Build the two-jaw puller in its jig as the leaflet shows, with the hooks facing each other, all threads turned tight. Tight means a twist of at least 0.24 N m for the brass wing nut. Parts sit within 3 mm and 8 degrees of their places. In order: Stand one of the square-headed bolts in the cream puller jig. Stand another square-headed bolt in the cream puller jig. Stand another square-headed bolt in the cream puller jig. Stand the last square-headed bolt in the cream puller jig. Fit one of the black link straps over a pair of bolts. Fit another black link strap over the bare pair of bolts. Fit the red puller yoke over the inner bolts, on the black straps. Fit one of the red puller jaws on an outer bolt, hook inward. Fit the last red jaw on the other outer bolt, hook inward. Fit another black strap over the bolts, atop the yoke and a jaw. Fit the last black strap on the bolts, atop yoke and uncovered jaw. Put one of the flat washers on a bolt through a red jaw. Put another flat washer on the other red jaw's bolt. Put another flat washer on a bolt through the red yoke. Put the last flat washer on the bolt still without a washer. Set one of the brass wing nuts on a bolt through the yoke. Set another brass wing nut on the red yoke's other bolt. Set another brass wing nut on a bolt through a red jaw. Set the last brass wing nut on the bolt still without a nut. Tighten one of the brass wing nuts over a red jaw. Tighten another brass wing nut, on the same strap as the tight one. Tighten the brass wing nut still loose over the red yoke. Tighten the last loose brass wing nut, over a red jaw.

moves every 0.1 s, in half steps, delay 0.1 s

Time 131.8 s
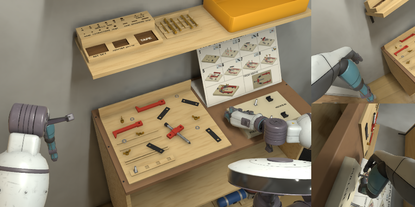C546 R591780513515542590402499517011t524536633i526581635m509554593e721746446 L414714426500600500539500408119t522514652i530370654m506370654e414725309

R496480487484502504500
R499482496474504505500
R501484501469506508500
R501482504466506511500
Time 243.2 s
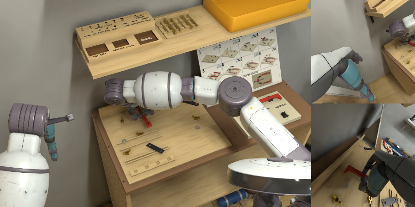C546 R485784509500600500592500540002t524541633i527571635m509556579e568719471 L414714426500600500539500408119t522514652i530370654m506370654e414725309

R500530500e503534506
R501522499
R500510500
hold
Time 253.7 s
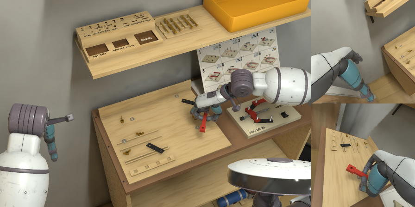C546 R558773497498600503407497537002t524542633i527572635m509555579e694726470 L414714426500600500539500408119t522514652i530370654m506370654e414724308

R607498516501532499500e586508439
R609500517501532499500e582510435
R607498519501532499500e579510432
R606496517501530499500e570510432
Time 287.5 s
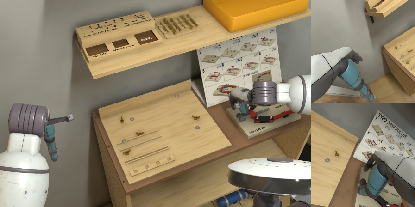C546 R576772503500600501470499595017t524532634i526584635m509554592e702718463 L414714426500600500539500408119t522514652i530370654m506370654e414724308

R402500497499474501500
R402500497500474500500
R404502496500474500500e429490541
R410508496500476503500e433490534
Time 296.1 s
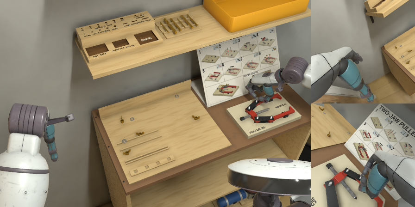C546 R613779531500600500432500573003t524540633i527573636m509554585e723729444 L414714426500600500539500408119t522514652i530370654m506370654e414725309

hold
hold
hold
R500508500
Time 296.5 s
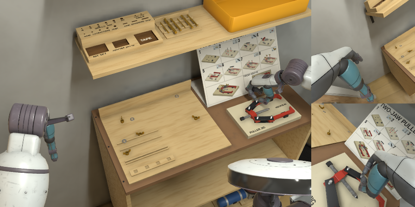C546 R613780531501600500432500573003t524540633i527573636m509554585e723730444 L414714426500600500539500408119t522514652i530370654m506370654e414725309

R500514500
hold
hold
hold
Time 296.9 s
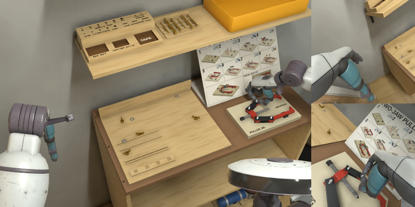C546 R613782531500600500432500573003t524540633i527573636m509554585e723730444 L414714426500600500539500408119t522514652i530370654m506370654e414725309

Rt500501500i500499499
Rt500499500i500499500
Ri500501500
hold
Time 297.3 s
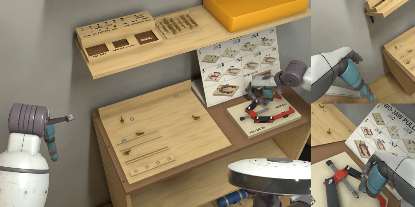C546 R613782531500600500432500573003t524540633i527573636m509554585e723730444 L414714426500600500539500408119t522514652i530370654m506370654e414725309

Rt500498500i500502500
Rt500498500i499504500m500500501
Rt500496500i499506500m500500504
Rt500498500m500500506
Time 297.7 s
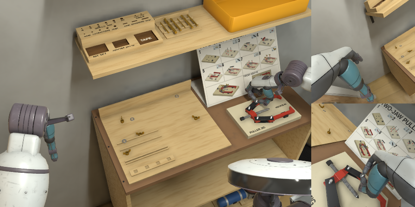C546 R613782531500600500432500573007t524538633i526576636m509554586e723730444 L414714426500600500539500408119t522514652i530370654m506370654e414725309

hold
Rm500500503
R500494500m499500502
R500480500
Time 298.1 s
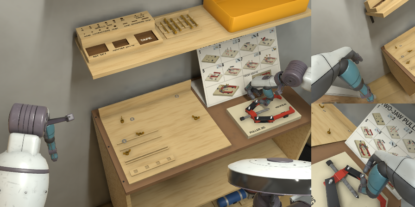C546 R613782530500600500432500573011t524536633i526580636m509554592e723730444 L414714426500600500539500408119t522514652i530370654m506370654e414725309

R499464501m500500501
R497452500t500501500
R500460500
hold
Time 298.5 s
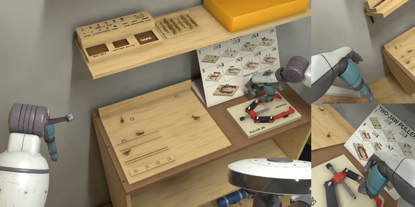C546 R613773530500600500432500573010t524537633i526580636m509554593e723729444 L414714426500600500539500408119t522514652i530370654m506370654e414725309

R500498500499500501500
hold
hold
R476496490500498500500t500496500i500503500
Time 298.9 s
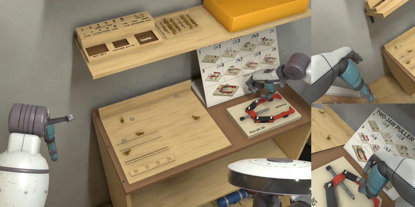C546 R613773530500600500432500573010t524537633i526580636m509554593e723729444 L414714426500600500539500408119t522514652i530370654m506370654e414725309

R448494478t500495500i499505500e483486520
R423496469501498499500e470478532
R407498462501496499500e461476540
R400500457500496500500
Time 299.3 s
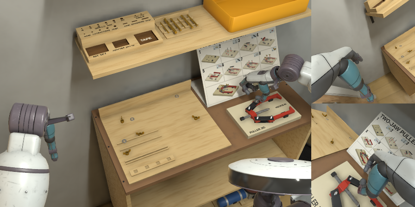C546 R598772524500600500430500572017t524532633i525584636m509554593e717725450 L414714426500600500539500408119t522514652i530370654m506370654e414725309

R399500459500496500500
R400500457499496501500
R400500457500496503500e443480547
R399500459501496501500e436476548
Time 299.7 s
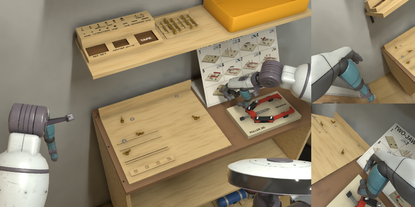C546 R580772516500600500429500570017t524532633i525585636m509554593e705721461 L414714426500600500539500408119t522514652i530370654m506370654e414724309

R399498459500496500500e433476548
R400500460500496500500e424478548
R399500462500496500500e420478547
R397500469501496501500e416482545
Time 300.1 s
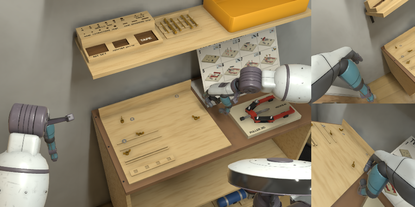C546 R555772506500600500426500568017t524532633i525585636m509554593e689716472 L414714426500600500539500408119t522514652i530370654m506370654e414725309

R396500479501496501500e409486544
R394500491500496500500e402488542
R392502501499496501500e402486537
R392500512500496503500
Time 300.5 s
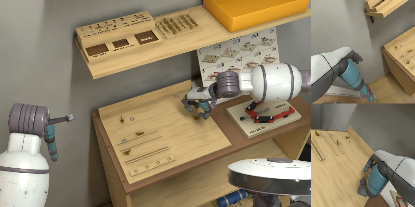C546 R535772504501600500425501566017t524532633i525585636m509554593e667713481 L414714426500600500539500408119t522514652i530370654m506370654e414724309

R396500520501496501500
R396500525501496501500e399496522
R395500527501496501500e398498518
R395500527501496501500e397502514
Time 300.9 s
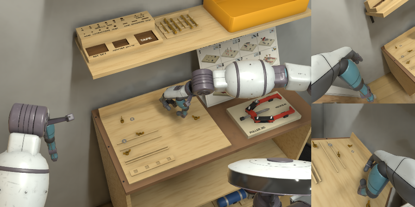C546 R509772508501600499423501563017t524532633i525585636m509554593e645712486 L414714426500600500539500408119t522514652i530370654m506370654e414724309

R396500528e398506510
R396500528503496503500e401504504
R398500527
R402506525501496501500
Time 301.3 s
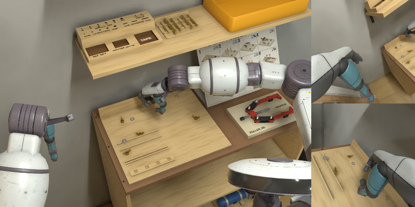C546 R486772514500600499421501561017t524532633i525585636m509554593e622713487 L414714426500600500539500408119t522514652i530370654m506370654e414724308

R412516524
R443532516
R479546507e480518500
R501534504503500503500e500512503
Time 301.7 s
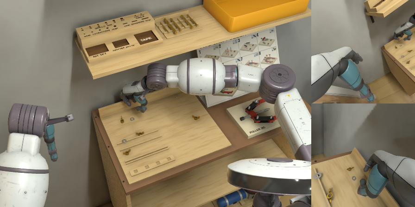C546 R473779517501600499420501560017t524532633i525585636m509554593e608718486 L413714426500600500539500408119t522514652i530370654m506370654e414724308

hold
hold
hold
R493520493
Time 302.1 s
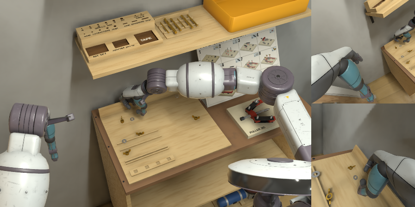C546 R474780517500600500420500560017t524532633i525585636m509554593e609718486 L414714426500600500539500408119t522514652i530370654m506370654e414725309

R486538486
R487546487
R493540493e492512500
R499534499i500500499
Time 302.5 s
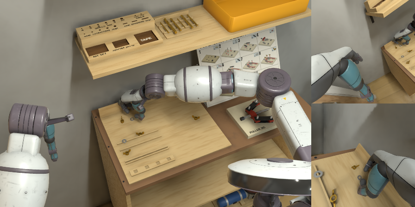C546 R472787515500600500420499560017t524532633i525584636m509554593e607722486 L414714426500600500539500408119t522514652i530370654m506370654e414724308

R499520499
R501514499
hold
Ri500500501
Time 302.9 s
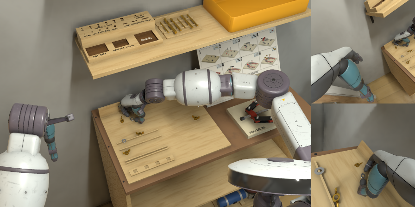C546 R471790515499600500420499560017t524532633i526584634m509554593e607723487 L414714426500600500539500408119t522514652i530370654m506370654e414724308

hold
Rt500502500
Rt500505500i500496501
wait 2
Ri500496501
Ri500496501
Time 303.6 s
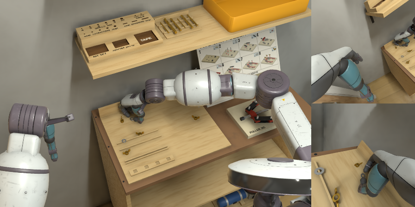C546 R471790515499600500420499560010t524537633i526580635m509554593e607723487 L414714426500600500539500408119t522514652i530370654m506370654e414724308

Rt500501500i500496501
Rt500502500i500496501
Rt500503500i500496501
Rt500504500i500496501
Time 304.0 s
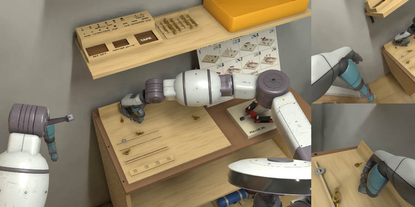C546 R471790515499600500420499560006t524538633i527575635m509554593e607723487 L414714426500600500539500408119t522514652i530370654m506370654e414724308

Rt500504500i500496501
Rt500504500i500496501
Rt500501499i500499500m500500499
Ri500499499m500500496
